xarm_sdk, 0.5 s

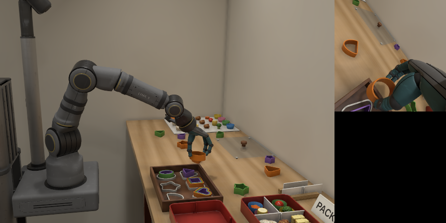R 543 -61 93, 0 0 -100, 98 19 0, 47, tips 13 6 105, 18 64 106, 4 67 105. Base. Camera 198 -1232 547, 18 95 -24, 98 -19 1
arm.set_servo_cartesian([543.4, -60.6, 93.0, 179.9, 0.3, 101.2])
arm.set_gripper_position(494)
arm.move_thumb(12.9, 5.8, 104.7)
arm.move_index(18.2, 63.7, 105.6)
arm.move_middle(3.5, 66.7, 105.3)
base.move(0.0, 0.0, 0.0)

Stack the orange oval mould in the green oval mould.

arm.set_servo_cartesian([457.7, -73.8, 91.3, 179.9, 0.1, 125.2])
arm.set_gripper_position(342)
arm.move_thumb(13.3, 11.5, 104.7)
arm.move_index(18.0, 59.7, 105.2)
arm.move_middle(3.6, 64.3, 104.9)
